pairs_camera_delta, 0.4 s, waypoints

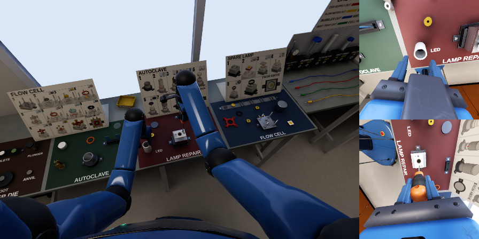R 20 -19 820, 0 57 82, -33 -78 54, 32. L -184 115 892, 0 57 82, 99 9 -6, 56. Base. Camera 910, 0 -57 -82

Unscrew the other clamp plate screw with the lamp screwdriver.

R: position x=+4 y=-1 z=+0 rotation rx=+0.0 ry=+30.0 rz=+43.2 grip=-32 | L: position x=+0 y=+0 z=+0 | base forward=+0 left=+0 turn_left=+0.0
